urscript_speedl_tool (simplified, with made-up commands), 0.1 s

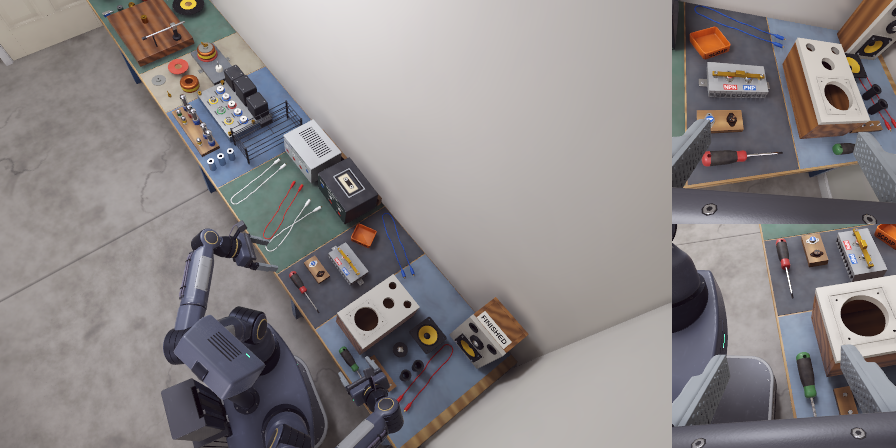R 120 1441 224, -33 70 63, 87 -3 49, 85. L -162 1391 576, 79 61 8, 33 -31 -89, 110. Base. Camera 1779, 4 89 45, 100 -4 0

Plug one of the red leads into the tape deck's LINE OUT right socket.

right: speedl(in_tool([-0.142, 0.073, 0.004, 0.46, -0.16, -0.52]), a=5)
right: rq_move(74)
left: speedl(in_tool([0.000, 0.000, 0.000, 0.00, 0.00, 0.00]), a=5)
left: rq_move(0)
set_base([0.000, 0.000, 0.00])
